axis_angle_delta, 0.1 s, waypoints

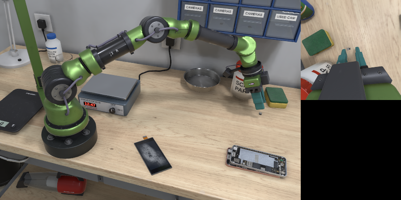R 629 -195 57, 26 -33 -91, -79 -62 0, 29. Camera -86 -697 656, 38 70 -60, 88 -47 1

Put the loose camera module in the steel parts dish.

position: 1.5 -0.4 -3.0; rotation: 0.91 0.22 -0.35 0.3; gripper: 2.4
